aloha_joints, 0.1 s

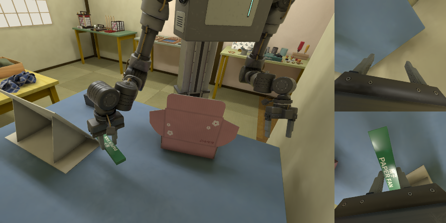R joints -8 16 19 108 41 -111 97, 303 -506 128, -4 -6 -100, 43 -90 4, 35. L joints -9 4 -26 119 51 -82 -38, 396 192 134, 41 -8 -91, 21 98 1, 85. Torso joints 934. Base. Camera 795 -435 586, -80 24 -55, 26 96 6
[-0.164, 0.075, -0.445, 2.085, 0.891, -1.430, -0.671, 0.78, -0.145, 0.273, 0.340, 1.884, 0.720, -1.936, 1.698, 0.32, 0.934, 0.000, 0.000, 0.000]

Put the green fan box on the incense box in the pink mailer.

[-0.166, 0.073, -0.442, 2.086, 0.890, -1.430, -0.674, 0.78, -0.284, 0.235, 0.356, 2.018, 0.779, -1.941, 1.810, 0.31, 0.934, 0.000, 0.000, 0.000]
